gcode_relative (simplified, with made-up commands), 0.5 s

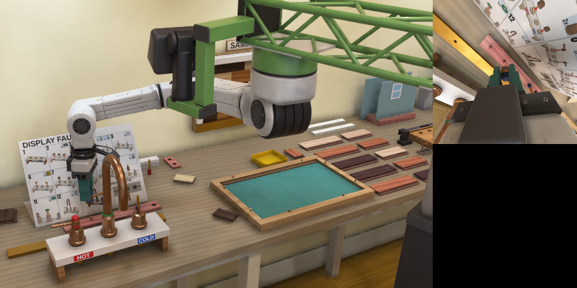R 847 173 887, 0 0 -100, 64 -76 0, 20. Base. Camera -320 948 1670, 60 -68 -41, -74 -67 3

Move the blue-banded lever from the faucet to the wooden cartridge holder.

G91 G1 X-3.0 Y0.4 Z-27.1 A0.0 B0.0 C0.0 S0.2
